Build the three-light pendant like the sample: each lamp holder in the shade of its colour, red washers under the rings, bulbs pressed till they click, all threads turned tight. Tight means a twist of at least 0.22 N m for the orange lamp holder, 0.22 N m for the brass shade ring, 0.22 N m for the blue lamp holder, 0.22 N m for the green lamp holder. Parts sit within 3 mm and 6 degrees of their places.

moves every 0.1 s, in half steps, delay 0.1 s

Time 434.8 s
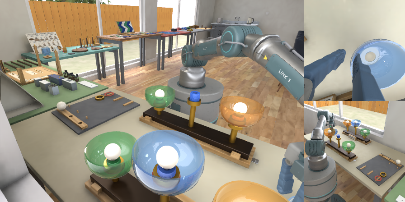C526 R590613328500600500517500401025e576523419

hold
hold
hold
R500496503500500500475
hold
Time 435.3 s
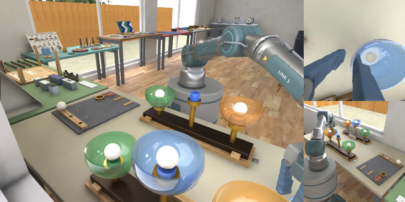C526 R590613328500600500517500401025e576523419

hold
hold
hold
hold
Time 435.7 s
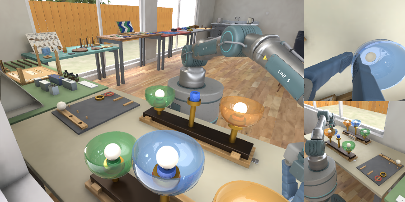C526 R590613328500600500517500401006e575523419

R502490504
R500472506
R499444507
R496414510
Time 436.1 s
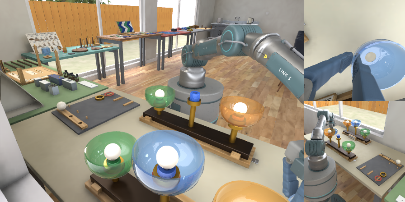C526 R590610328500600501517501401006e575522419

R492396520
R487392531499500499500
R481398543
R476406554
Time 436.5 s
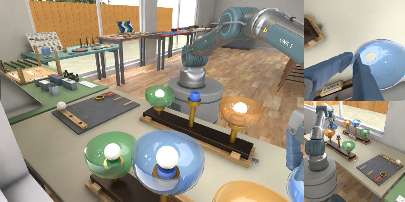C526 R588589333500600500517500401006e574509425

R470414566499500501500
R468422574
R465430580
R461438584500500500500
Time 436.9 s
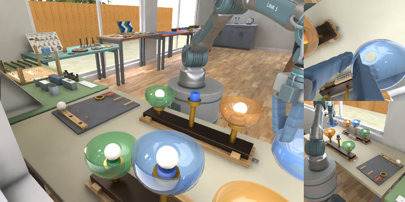C526 R581572347500600499517499401006e570488438

R458446587
R458452590
R458458593500500500500
R457464594
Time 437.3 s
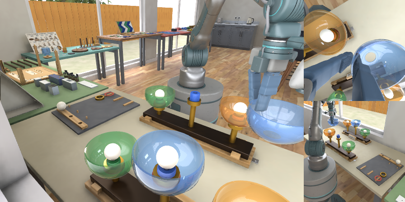C526 R572561366500600499517499401006e565472456

R455468596
R455470596499500501500
R455472599
R455474599500500500500
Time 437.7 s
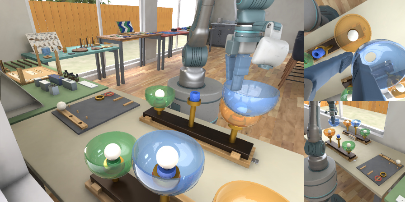C526 R562555386500600498517498401006e561461476

R454476597
R454478597500500500500
R454482597
R454484600
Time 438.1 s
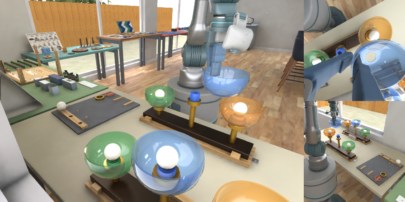C526 R552551407501600497517497401006e559456496

R454494597
R455506596
R462520580
R474534553
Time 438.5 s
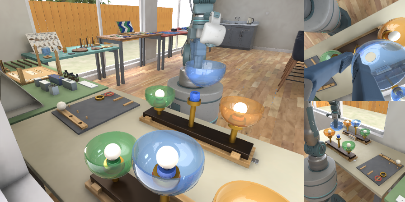C526 R542551428501600497517497401006e560454515

R486538526
R496528507499500501500
R499516501
R501506501
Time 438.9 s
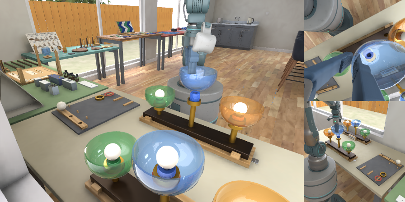C526 R539558433501600497517497401006e561454518

R501502501
hold
R500498503
hold
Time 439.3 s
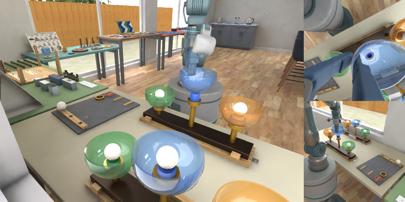C526 R539560433500600497517497401006e561454517

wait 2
R503498503
R503502503
R501506501
R501508501
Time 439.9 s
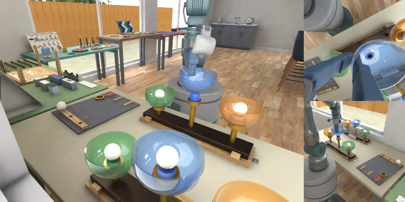C526 R539560433500600497517497401006e561454517

R501508501
R501506501
R501506501
R502508504
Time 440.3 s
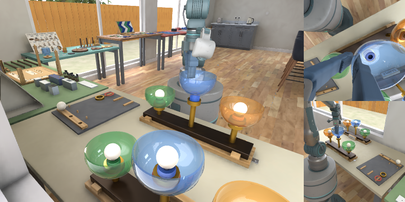C526 R539563433500600497517497401006e560454516

R502508504
R501508501
R501508501
R501508501
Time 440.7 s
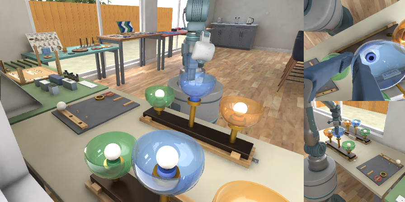C526 R539565433500600497517497401006e560454515

R500506503
R500506503
R502508504
R503508503
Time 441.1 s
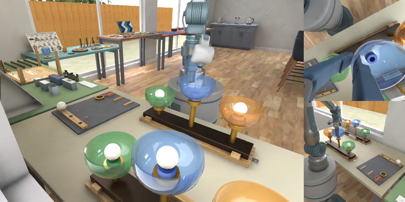C526 R539568433500600497517497401006e560454513

R501508501
R501508501
R500504503
R502496504
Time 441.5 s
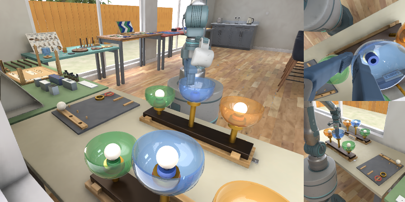C526 R539570432500600497517497401006e559454512

hold
hold
hold
hold
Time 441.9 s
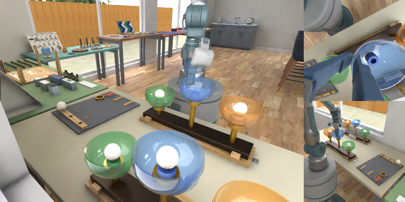C526 R539570433500600497517497401006e559454512

hold
R501498501500500500540
R501498501500500500540
R501498501500500500540
R502498504499500499540
R502498504497500500533
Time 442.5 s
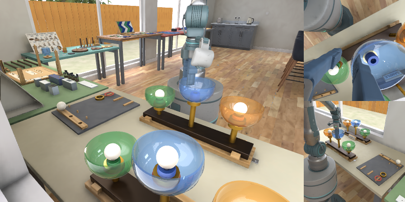C526 R539570432501600498517497401046e559454512

R500498503499500501500
hold
hold
R501494501
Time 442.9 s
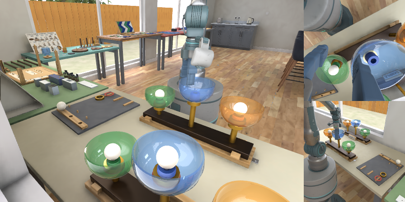C526 R539570433500600497517497401068e559454512

R503480500
R503464497
R503448497
R497442503
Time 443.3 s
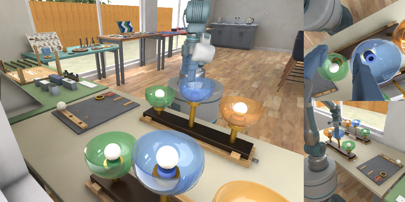C526 R539565432500600497517497401068e560454514

R479458513500498500500
R457480525500494500500
R433504535500492500500
R416520544500490500500
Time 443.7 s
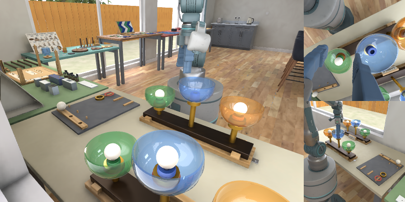C526 R533558435501600497520496402068e561454518

R412530548500488500500
R413534550499488501500
R412536551499486501500
R413538553499486501500
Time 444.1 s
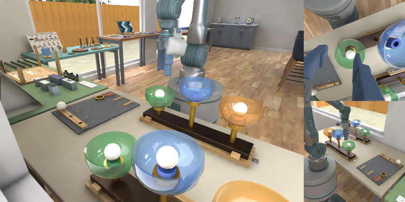C526 R514565445502600495528495404068e561454516

R416540553500486503500
R418540554500484503500
R419542555500484503500
R419544558500484503500
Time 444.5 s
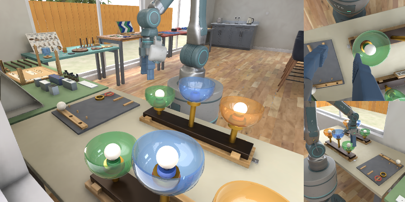C526 R495573456504600494539493408068e555454510

R422542558499484501500
R423542560499484501500
R425542564500484503500
R428544567501484501500
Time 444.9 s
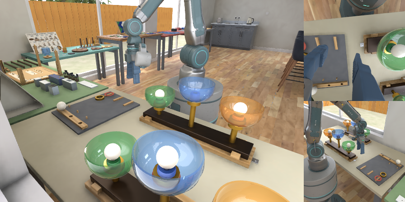C526 R478583468505600493550491414068e542456505

R428542567501484501500
R429544568500484500500
R432544571499484501500
R435544571500486503500
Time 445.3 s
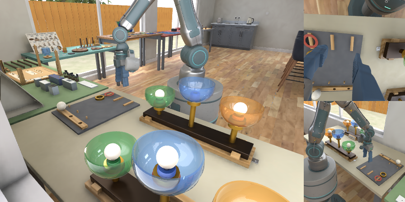C526 R462593483507599492560490421068e526460504

R435544571501486501500
R436544572501486501500
R439546572500488500500
R443546568500490500500
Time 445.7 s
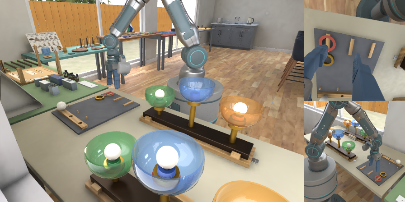C526 R448602498507599492568489428068e510467508

R454542556501492501500
R468534539
R485526519501498501500
R497520506
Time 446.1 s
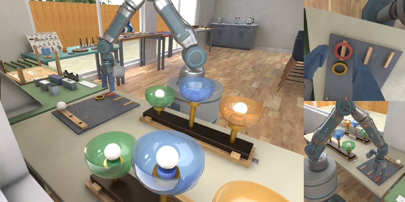C526 R439611509508599492572489431068e498475514

R503510500
R503504500
R501502499
R501502499
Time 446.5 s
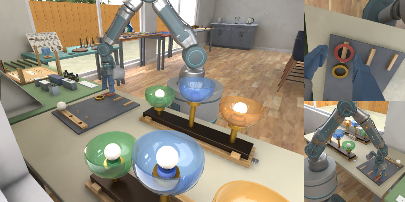C526 R439614509508599492572489431068e496477514

hold
hold
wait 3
R504496496
hold
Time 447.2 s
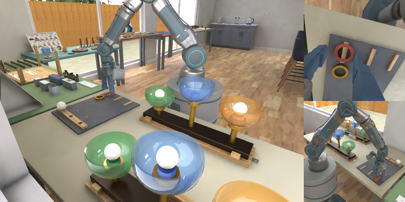C526 R439614509508599493572489431068e495477514

hold
hold
R503514497
R504526496
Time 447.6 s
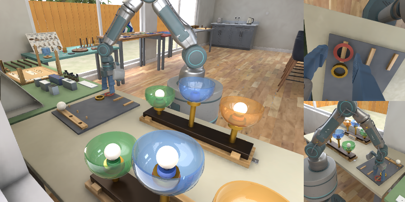C526 R439614509508599493572489431068e496477514

R503524497
R501514501
R500506503
R499502501
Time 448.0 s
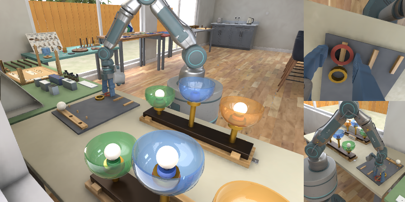C526 R439619508508599493572489431068e492479514

hold
hold
hold
R503498500500500500486
hold
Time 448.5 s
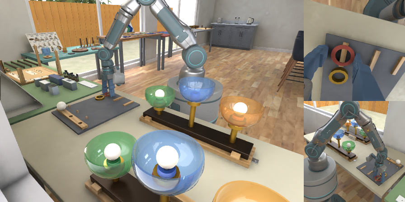C526 R439620509508599493572489431068e492480514

hold
hold
hold
hold
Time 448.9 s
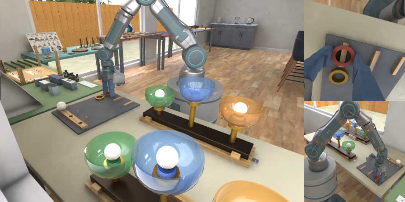C526 R439620509508599492572489431058e492480514

R503484497
R504470493
R515460476
R527460454
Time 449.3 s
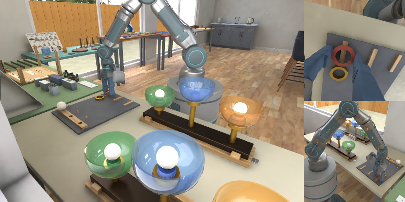C526 R439616508508599492572489431058e494478513

R538454431
R546450417
R552448414
R553448415
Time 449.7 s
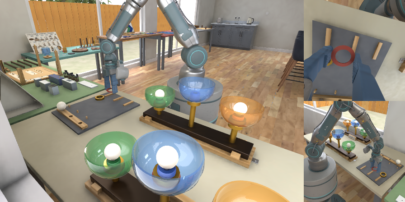C526 R447606492507600493572490431058e504471507

R556450415
R558450414
R559450415
R561450420
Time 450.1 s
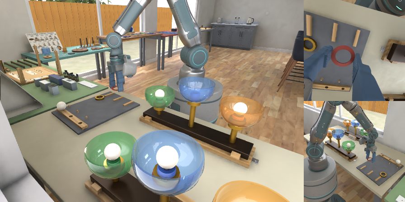C526 R459596474507600494572490431058e517464501

R563450422
R566450422
R569450425
R572452428
